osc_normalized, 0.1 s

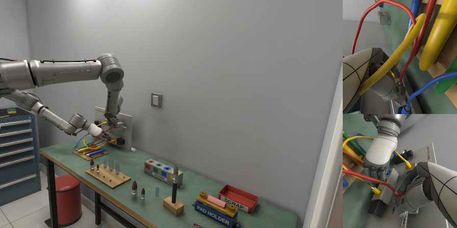R 733 -42 167, 40 -4 -91, 11 99 0, 1, tips 18 39 122, 19 63 123, 7 49 68, -11 47 60. L 712 38 58, 75 0 -66, 0 100 1, 10, tips 17 -32 122, 18 -70 124, 7 -47 80, -11 -44 71. Base. Camera -88 -1095 567, 79 58 -22, 60 -80 6

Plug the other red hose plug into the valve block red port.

[0.000, 0.000, 0.000, 0.000, 0.000, 0.000, 1.00, -0.006, 0.000, 0.000, 0.000, 0.000, 0.000, 0.000, 0.000, 0.000, 0.000, 0.000, 0.000, 0.000, 0.000, 0.000, 0.000, 0.000, 0.000, 0.93, 0.000, -0.006, 0.000, 0.000, 0.006, 0.000, 0.000, 0.000, 0.000, 0.000, 0.000, 0.000, 0.000, 0.000, 0.000]
